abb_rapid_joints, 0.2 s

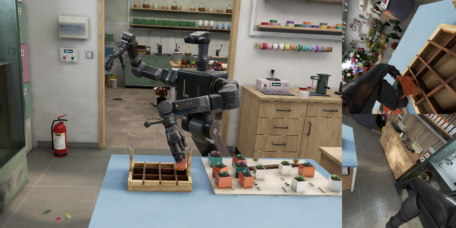R joints 121 88 -69 110 -86 103 -157, 325 -439 410, 0 0 -100, 100 0 0, 96, tips 15 -12 123, 21 106 124, 4 106 125, -13 107 122, -28 104 102. L joints 94 38 -104 80 56 -99 82, 545 348 123, -29 28 -91, -67 -74 -1, 56, tips 15 -10 124, 24 -82 125, 7 -82 125, -10 -42 57, -22 -41 52. Torso joints 328. Base. Camera 1499 1213 657, -69 -67 -26, -71 71 5
T_ROB_R: MoveAbsJ [121.1,87.5,-69.2,110.2,-85.5,103.0,-156.8], vmax, fine, tool0;
T_ROB_R: g_MoveTo 96.0;
T_ROB_R: Set_thumb [14.9,-12.0,123.1];
T_ROB_R: Set_index [21.1,105.7,124.2];
T_ROB_R: Set_middle [3.9,106.3,125.3];
T_ROB_R: Set_ring [-12.5,106.7,121.6];
T_ROB_R: Set_little [-28.2,104.4,102.2];
T_ROB_L: MoveAbsJ [94.0,37.7,-104.4,79.8,56.4,-98.8,82.0], vmax, fine, tool0;
T_ROB_L: g_MoveTo 56.4;
T_ROB_L: Set_thumb [14.8,-10.3,124.5];
T_ROB_L: Set_index [23.9,-81.6,124.9];
T_ROB_L: Set_middle [6.6,-81.8,125.1];
T_ROB_L: Set_ring [-10.0,-42.1,57.4];
T_ROB_L: Set_little [-21.7,-41.0,52.5];
Set_torso [328.3];
Set_base [0.0,0.0,0.0];

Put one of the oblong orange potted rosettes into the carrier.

T_ROB_L: MoveAbsJ [92.9,37.8,-104.4,80.3,56.1,-98.6,82.9], vmax, fine, tool0;
T_ROB_L: g_MoveTo 41.8;
T_ROB_L: Set_thumb [14.4,-17.5,123.6];
T_ROB_L: Set_index [23.6,-78.9,125.2];
T_ROB_L: Set_middle [6.5,-79.0,124.5];
T_ROB_L: Set_ring [-10.5,-41.7,57.5];
T_ROB_L: Set_little [-21.2,-40.6,52.7];
